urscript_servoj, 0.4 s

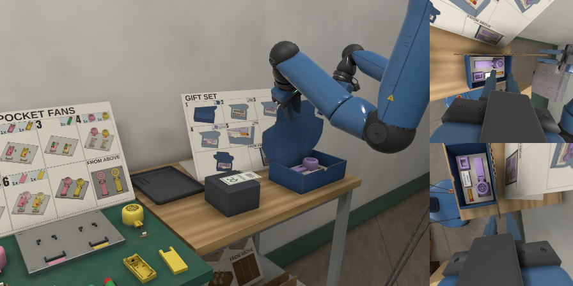R joints -6 24 85 23 -102 -88, 589 -79 195, 7 39 -92, 98 14 14, 24. L joints 9 3 117 35 -99 6, 507 152 239, 35 -52 -78, -6 -84 53, 24. Torso joints 780. Base. Camera -278 865 468, 83 -47 -31, -49 -87 2
servoj([-0.1022, 0.4244, 1.4885, 0.3955, -1.7734, -1.5291]) # right
rq_move(190) # right
servoj([0.1491, 0.0596, 2.0415, 0.6093, -1.7288, 0.1120]) # left
rq_move(190) # left
set_torso([0.780])
set_base([0.000, 0.000, 0.0000])

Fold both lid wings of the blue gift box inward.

servoj([-0.1019, 0.4248, 1.4877, 0.3954, -1.7732, -1.5294]) # right
servoj([0.2435, 0.1122, 1.9510, 0.6144, -1.7386, -0.4744]) # left
set_base([0.000, 0.000, -0.0001])
